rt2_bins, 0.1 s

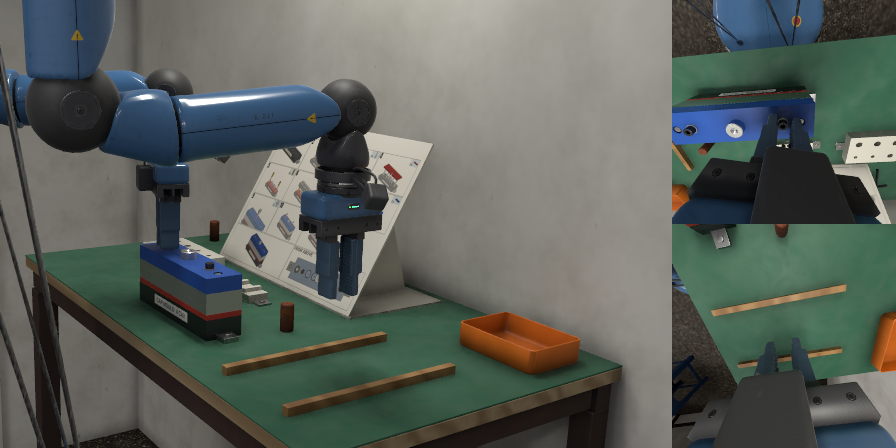R 387 -281 111, 0 0 -100, 100 0 0, 23. L 317 69 106, 0 -1 -100, 27 96 -1, 21. Base. Camera -248 -1121 415, 59 78 -21, 81 -59 4

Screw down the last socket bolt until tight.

0 128 128 128 128 128 128 193 128 129 133 128 128 129 93 128 128 128
